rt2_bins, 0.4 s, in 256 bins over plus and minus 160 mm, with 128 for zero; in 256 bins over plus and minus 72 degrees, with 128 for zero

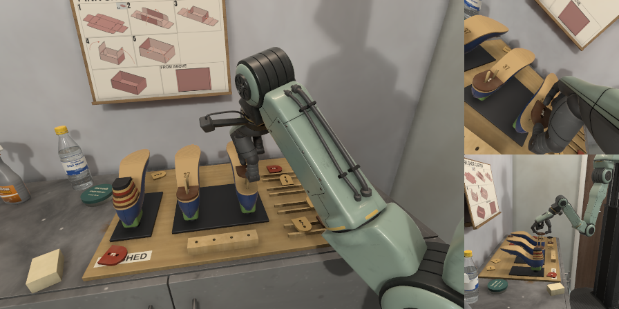R 546 38 150, -2 -8 -100, 95 -31 0, 30, tips 22 23 130, 22 89 131, 8 54 76, -14 51 67. Base. Camera 144 282 423, 80 -41 -43, -47 -88 -5

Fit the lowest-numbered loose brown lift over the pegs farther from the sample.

0 129 129 120 128 128 128 223 128 128 128 128 128 128 128 128 128 128 128 128 128 128 128
